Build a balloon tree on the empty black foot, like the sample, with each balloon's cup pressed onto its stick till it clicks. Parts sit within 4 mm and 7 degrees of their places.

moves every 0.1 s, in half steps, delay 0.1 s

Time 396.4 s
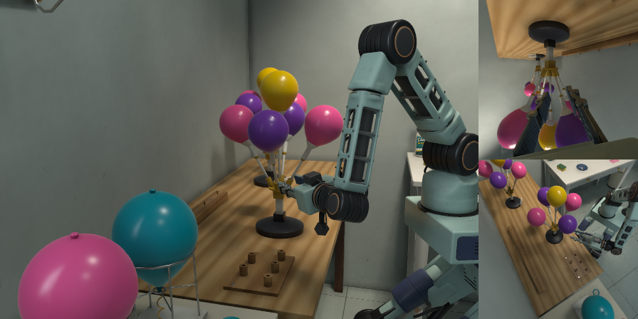C512 R531581538470509595409526468040e576493493

hold
hold
hold
hold
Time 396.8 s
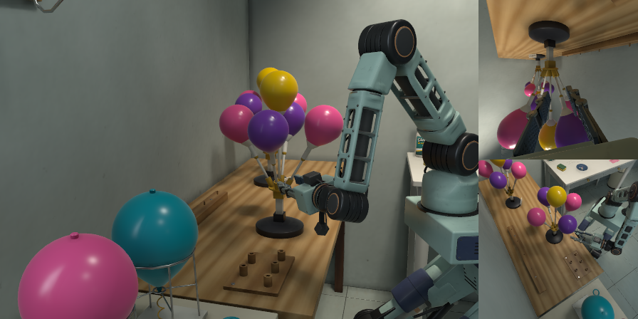C512 R531581538470509595409526469040e576493493

hold
hold
hold
hold
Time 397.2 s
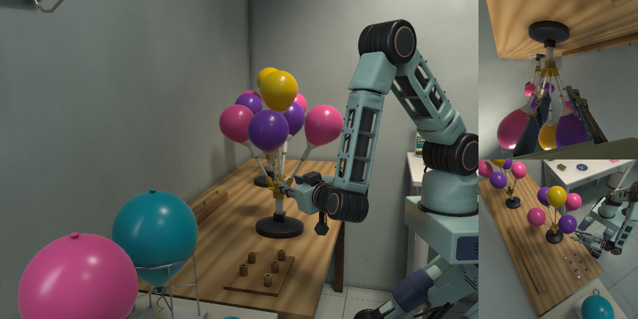C512 R531581538470509595409526469040e576493493

done
